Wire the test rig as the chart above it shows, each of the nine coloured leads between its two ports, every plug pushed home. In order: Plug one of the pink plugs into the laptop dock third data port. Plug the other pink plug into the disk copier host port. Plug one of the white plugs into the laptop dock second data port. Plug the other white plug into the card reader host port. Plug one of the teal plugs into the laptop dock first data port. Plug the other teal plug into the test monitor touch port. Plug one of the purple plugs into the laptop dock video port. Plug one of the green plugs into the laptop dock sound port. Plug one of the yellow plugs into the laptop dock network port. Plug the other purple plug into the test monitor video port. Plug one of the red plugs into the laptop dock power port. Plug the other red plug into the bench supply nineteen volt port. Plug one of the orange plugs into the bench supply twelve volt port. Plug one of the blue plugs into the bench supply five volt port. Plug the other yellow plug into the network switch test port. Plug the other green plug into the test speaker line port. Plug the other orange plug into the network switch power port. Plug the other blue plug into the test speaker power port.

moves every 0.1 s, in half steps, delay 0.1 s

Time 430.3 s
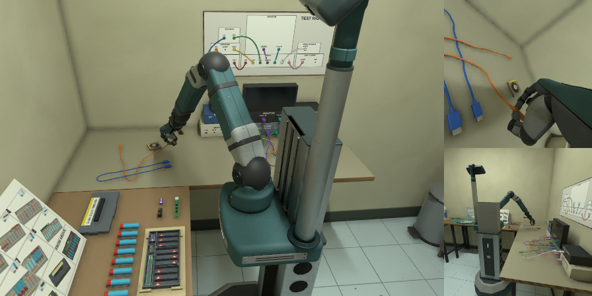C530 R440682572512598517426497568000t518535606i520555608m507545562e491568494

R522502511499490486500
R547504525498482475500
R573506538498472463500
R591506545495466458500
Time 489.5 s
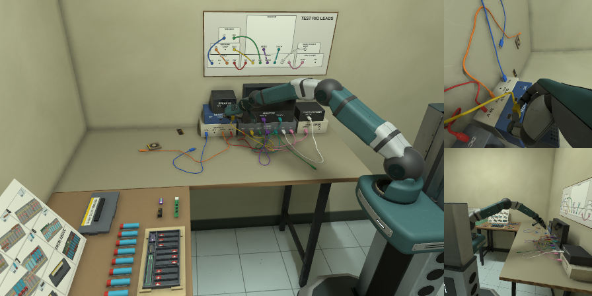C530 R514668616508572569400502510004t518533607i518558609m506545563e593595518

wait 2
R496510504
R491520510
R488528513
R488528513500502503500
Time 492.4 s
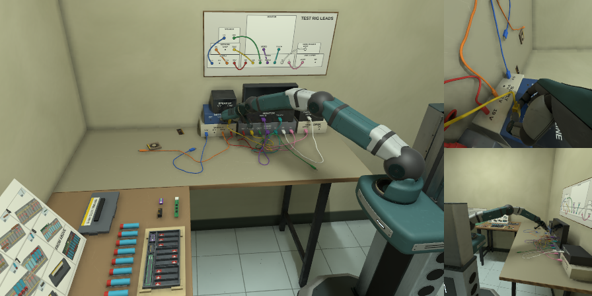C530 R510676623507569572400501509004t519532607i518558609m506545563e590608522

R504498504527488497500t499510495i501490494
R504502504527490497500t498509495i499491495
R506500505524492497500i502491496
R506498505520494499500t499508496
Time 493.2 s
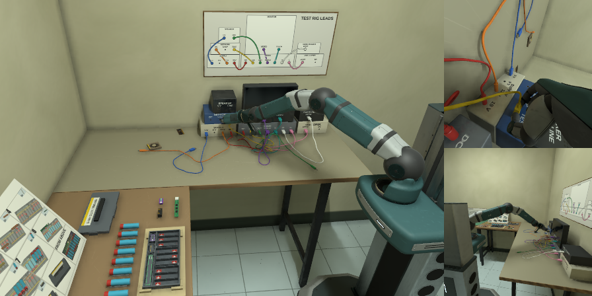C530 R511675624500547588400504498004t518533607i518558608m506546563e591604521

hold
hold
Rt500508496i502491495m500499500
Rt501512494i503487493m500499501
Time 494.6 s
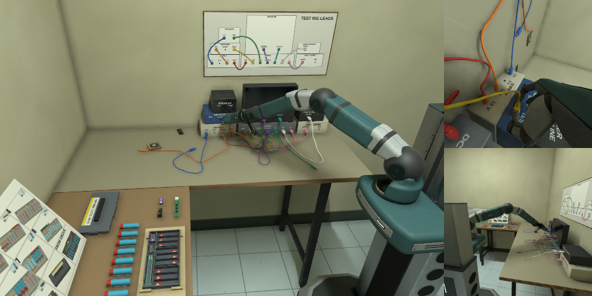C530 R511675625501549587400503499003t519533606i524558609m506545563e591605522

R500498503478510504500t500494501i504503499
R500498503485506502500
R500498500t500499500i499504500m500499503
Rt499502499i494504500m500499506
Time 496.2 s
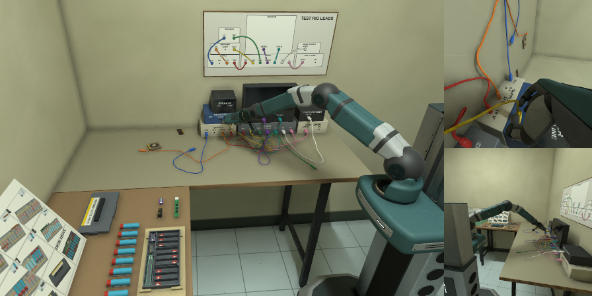C530 R513676618503561579400500504010t518529606i518565608m506543574e591599519

hold
hold
Rt500502500i501496500
hold
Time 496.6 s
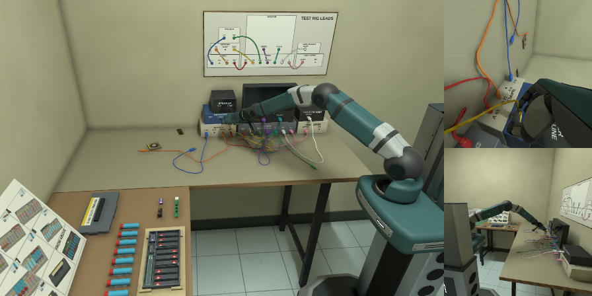C530 R513676618503561579400500504003t518534606i518560608m506543574e591599519

Rt500499500i500500501
Rt500501499i500497499
Rt500501500i500499500
Rt500502499i500497499
Rt500502500i500501500
R500500503t500502499i500498499
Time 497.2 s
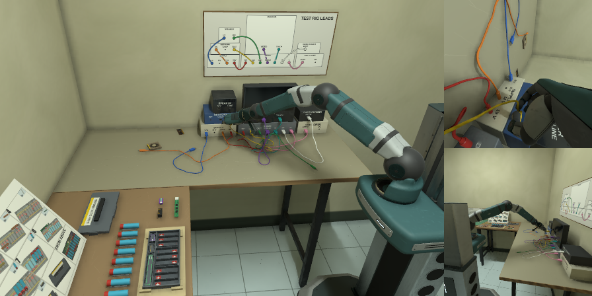C530 R513676618503561579400500504000t518535606i519557608m506543574e591599519

R499500510t500501500i500501500
R499500513
R499498513500502500500t500500501
R501498514i499502502
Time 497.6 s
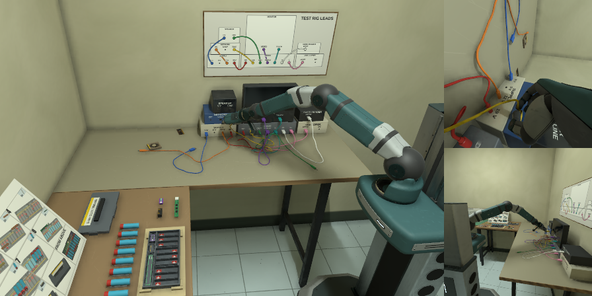C530 R512677619503561579400500504000t518537606i519556606m506543574e591601520

R501500517i500501501
R501500517t500503499i500499501m500500498
Rt500503498i500498500m500500497
R505498510m500500497
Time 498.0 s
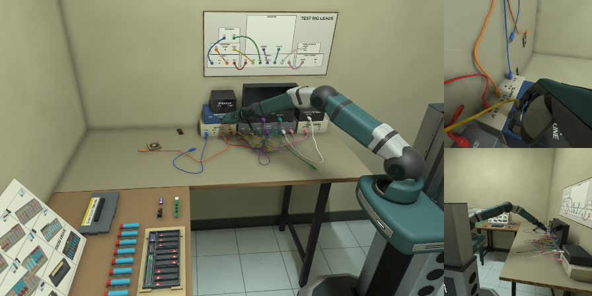C530 R512676621504561579400500505000t518537606i519556606m506543574e591602521

Rm500500497
R503498508t500502499m500500497
R503498505m500500497
R501498501m500500497
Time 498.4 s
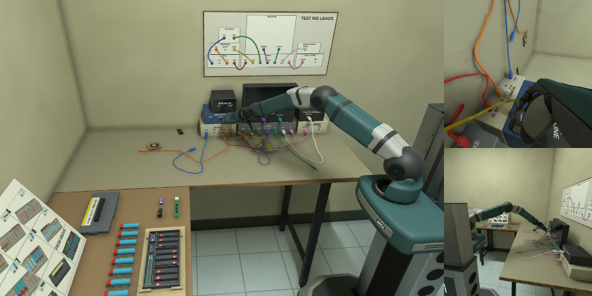C530 R512676621504561579400500505000t518537606i519556606m507544570e591602521

R501498499i500499501
R501498499t500498500i500503501m500500502
Rt500494501i499507502m500500502
R501498501500500500500t500492502i499509501m500500506
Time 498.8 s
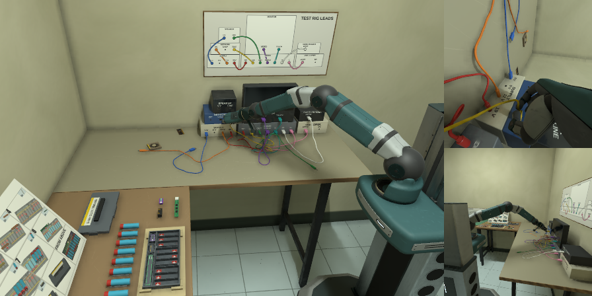C530 R512676621504561579400500505000t518537606i519556607m507543567e591602521

Ri498508501m500500506
Rt500497500i499507501
Ri499503501
Ri500500501
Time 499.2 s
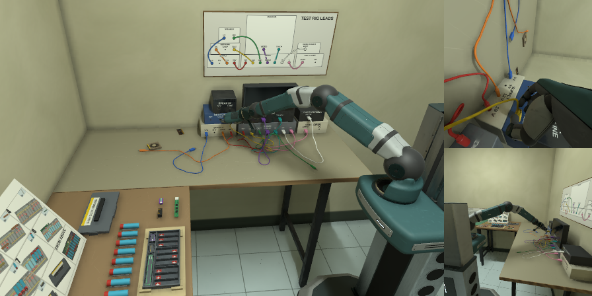C530 R513676621504561579400500505010t518529607i517565608m507543574e591602521

R498492496i500499500
R496472486499500501500
R502458464489502504500t499494500i499504499
R516458431472510507500
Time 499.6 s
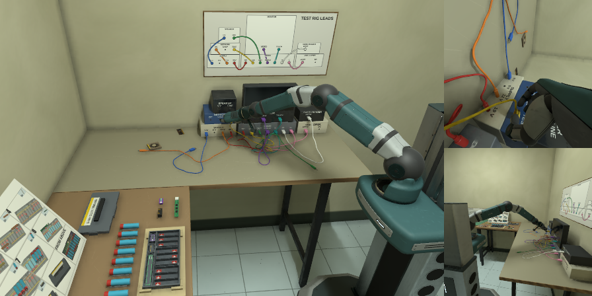C530 R512674620503562579400500505011t518529607i517566608m507543575e591600520

R528468405457518510500t499496500
R537476391450524512500i500501500
R536482396452526509500
R531486413459524507500
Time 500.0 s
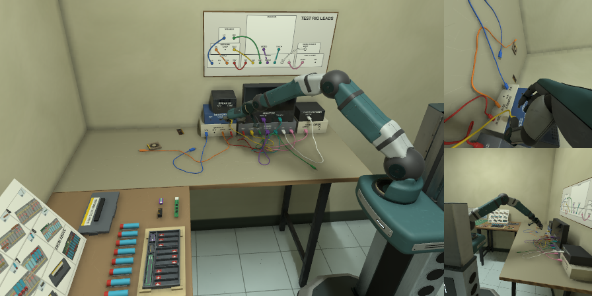C530 R517668602506579560401495516018t517524607i517570607m507543575e596583511

R520490438470518503500
R509496468
R502500491493504499500
hold
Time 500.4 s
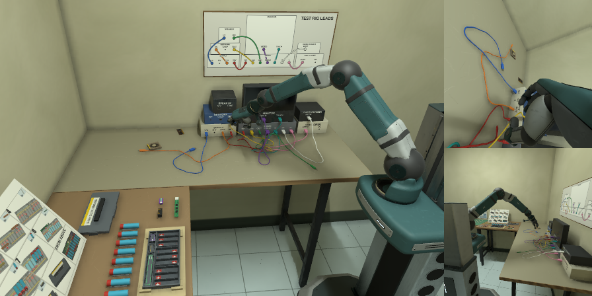C530 R522666588509590542404496529018t517524607i517570607m507543575e599575505

R500500500
R511502494499502499500t499490502i498510503
R535504485494506500500t498486510i498517514
R562506475490514502500t498485513
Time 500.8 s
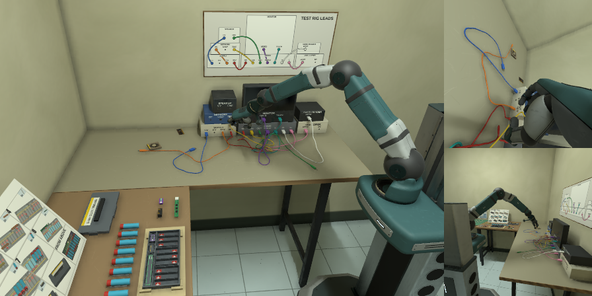C530 R522666587510591541405498530020t517522607i517571608m507543575e599575505

R586508464486518501500
R598510459483522501500i500502502
R604510458483524501500t499499501
R604510458483526501500
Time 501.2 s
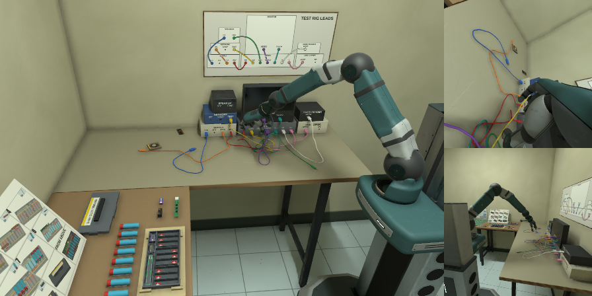C530 R538668580513594531409499541043t515508620i515587621m507543575e607567501

R604510458483526501500t500499501
R604512458483528501500
R607512458483528501500
R605510457483530501500t501499500
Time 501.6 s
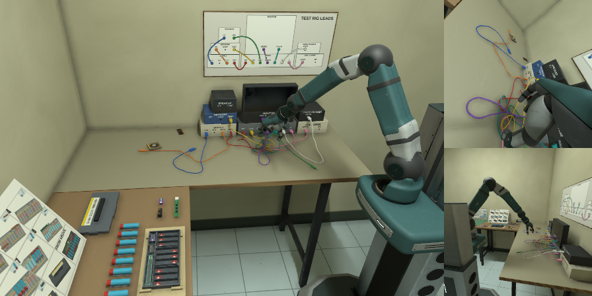C530 R559670571516597518418503557044t514507621i515587622m507543575e617559495

R605510457483532501500
R607510458483532501500
R608512459483534501500
R608512459483536501500
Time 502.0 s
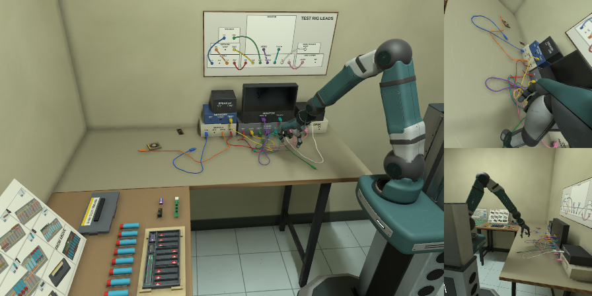C530 R580672561516599503432509573044t515506621i515587622m507543575e626554489

R607512458482538503500
R605516460485538502500
R600526463485538502500
R585542471489532501500
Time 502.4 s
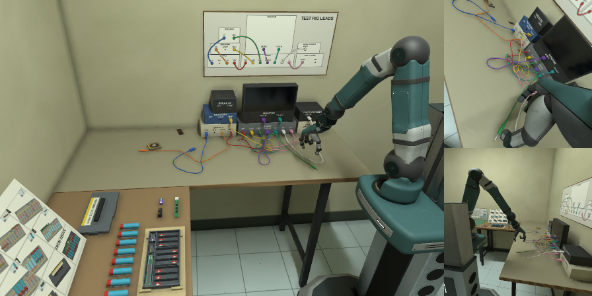C530 R600675551512599488453516587044t515506621i515587622m507543575e634551482

R556560482494520500500
R534570492497510500500
R520568499
R513558498
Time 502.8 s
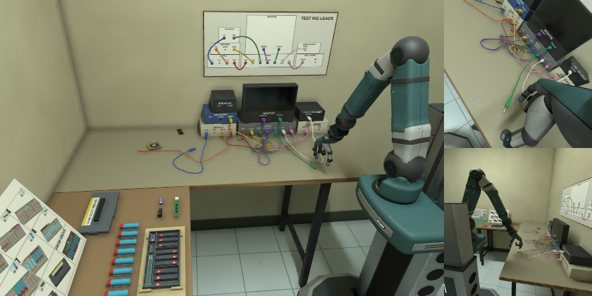C530 R612686546508598481467520592044t515506621i515587622m507543575e634553488

R504542498500500500500
R490526502500498500500
R466512508500490500500
R448504507500486500500
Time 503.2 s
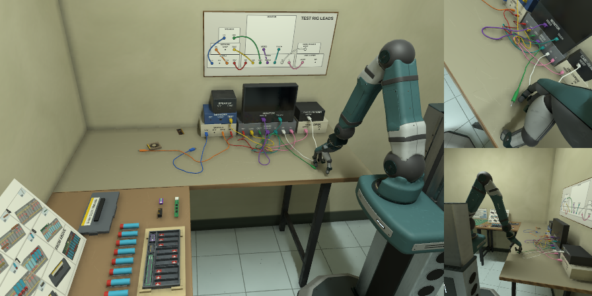C530 R612695546508598481467521592044t515506621i514586621m507543575e631557497

R435504510500484500500
R434504508500484500500i502505501
R434502508499484499500
R435500507499486499500i503507501
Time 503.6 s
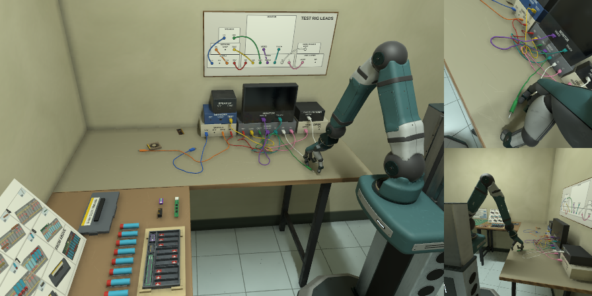C530 R602695548510598483458520589043t515506621i514584621m507543575e627558499

R441494506499488499500i502507500
R456476504500490500500
R476446500
R491424498i499498500
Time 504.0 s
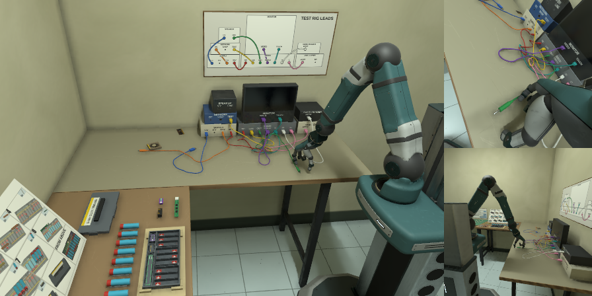C530 R592694550512598483451521584046t515506621i516590622m507543575e623559498

R494422498i499497500
R494442500i499497500
R496470502t499500500
hold
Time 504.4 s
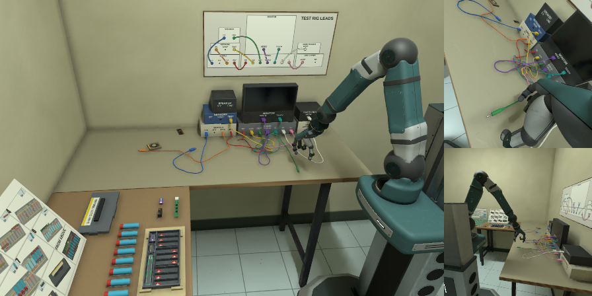C530 R590679550512598484450520584045t515506621i515588622m507543575e628553488

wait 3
Rt501500500
hold
hold
R514502478
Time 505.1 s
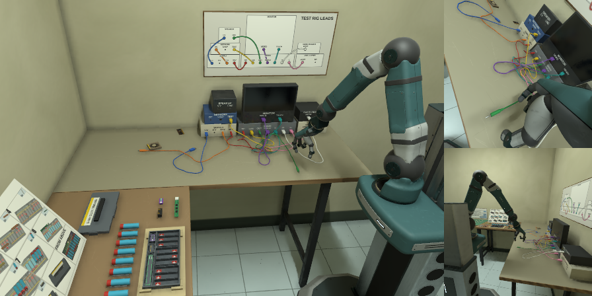C530 R590678550512598483450520584045t515506621i515588622m507543575e629553487

R527506454
R531528447
R526554456
R517570472
